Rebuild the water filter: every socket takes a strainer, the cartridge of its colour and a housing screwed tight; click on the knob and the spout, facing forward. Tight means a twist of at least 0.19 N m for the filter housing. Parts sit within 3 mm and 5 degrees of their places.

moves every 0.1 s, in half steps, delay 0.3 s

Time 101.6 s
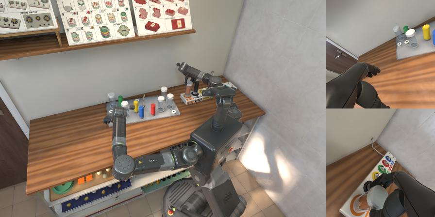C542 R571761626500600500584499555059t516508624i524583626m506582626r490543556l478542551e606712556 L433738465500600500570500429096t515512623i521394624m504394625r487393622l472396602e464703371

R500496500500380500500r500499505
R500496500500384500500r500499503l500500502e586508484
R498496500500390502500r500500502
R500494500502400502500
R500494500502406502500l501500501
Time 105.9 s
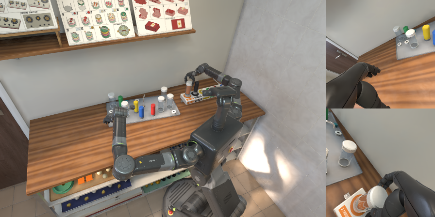C542 R570761626501600500433501574051t514513625i524579625m506578625r490541558l479540552e642715554 L433737465500600500570500429096t515512623i521394624m504394625r487393622l472396602e464703371

R500498498500616500500
R500498498500622500500t503517498r500501499
R500498498500626498500
R501498496498626498500e359494505
R501498496498614498500
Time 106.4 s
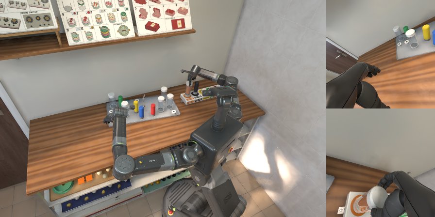C542 R571761626499600500516500599051t514512625i524578625m506578625r490542556l478542551e635712556 L433737465500600500570500428096t515512623i521394624m504394625r487393622l472396602e464703371

R501498496498594500500
R501498496498564500500
R501498496500532500500
Rt505517498r500501500
hold
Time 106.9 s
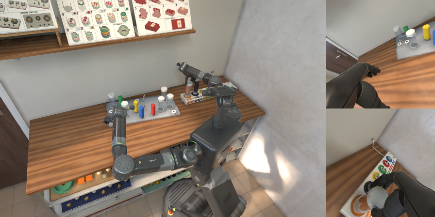C542 R571761626500600500589500546051t513512625i523578625m506578625r490542556l478542551e605712556 L433738465500600500570500429096t515512623i521394624m504394625r487393622l472396602e464703371

hold
R501498496498498500500t503512499i500494499m500494499
R501498496498494500500t501504500i500498500m500498500
R500498498498492502500t499499500i500501500m500501500
R500498498498492502500t499498500i500501500m500501500
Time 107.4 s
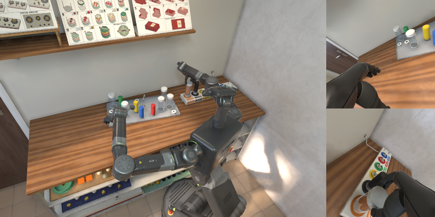C542 R571761626500600501592500539051t514512625i523579625m506578625r490543556l478542551e598713555 L433737465500600500570500429096t515512623i521394624m504394625r487393622l472396602e464703371

R500498498498494500500t499498500i500502500m500502500
R501498496500488500500t500498500i500502500m500502500
R500498498500466500500t500496500i500505500m500506500r500499502l500499501
R502498498500440500500t501498500i500504500m501506499r500498503l500499503
R502498498500412502500m501504500r500497504l500499503e611486509
